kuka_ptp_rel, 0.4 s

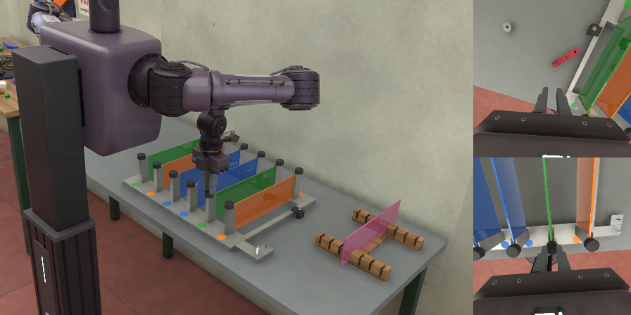R joints 90 36 -113 128 -71 -14 0, 306 -116 138, 0 0 -100, 1 -100 0, 16. L joints 110 77 -124 116 -75 -2 -37, 384 359 181, 0 0 -100, 26 -97 0, 16. Torso joints 781. Base. Camera -628 -1069 891, 67 61 -44, 69 -72 6

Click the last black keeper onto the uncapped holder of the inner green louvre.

R: PTP_REL {A1 2.39, A2 0.11, A3 0.99, A4 1.91, A5 -1.22, A6 2.34, A7 1.94}
L: PTP_REL {A1 -1.24, A2 0.27, A3 1.15, A4 0.01, A5 -0.07, A6 -0.36, A7 -0.16}
SET_torso({t1 1.7})
